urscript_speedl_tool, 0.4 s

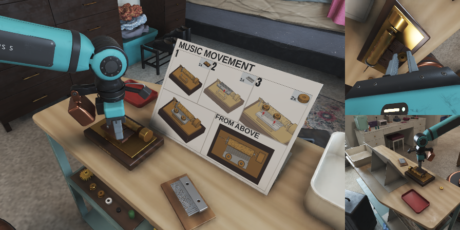R -149 464 507, 0 100 0, 23 0 -97, 23. Camera 1304, 1 62 78, 100 -1 0

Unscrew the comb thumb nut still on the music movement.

speedl(in_tool([0.000, 0.001, 0.001, 0.00, 0.00, 1.53]), a=5)
rq_move(178)
